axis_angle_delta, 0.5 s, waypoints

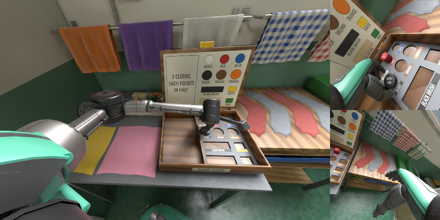R 404 -377 339, 0 0 -100, 100 0 0, 96, tips 15 -12 123, 21 106 124, 4 106 125, -13 107 122, -28 104 102. L 518 25 55, 0 8 -100, -100 6 0, 36, tips 15 -12 124, 15 -82 125, 6 -43 74, -10 -40 66, -21 -39 59. Base. Head 26 35. Camera 139 38 490, 65 36 -68, 43 -90 -6

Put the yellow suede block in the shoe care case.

left position: -1.0 5.7 4.0; rotation: 0.08 -0.11 -0.99 11.0; gripper: 3.2; thumb: 0.1 -0.2 0.0; index: 0.0 0.3 0.0; middle: 0.0 0.0 0.0; ring: 0.0 -0.1 0.0; little: 0.0 0.0 0.0
base: 0.0 0.0 0.0
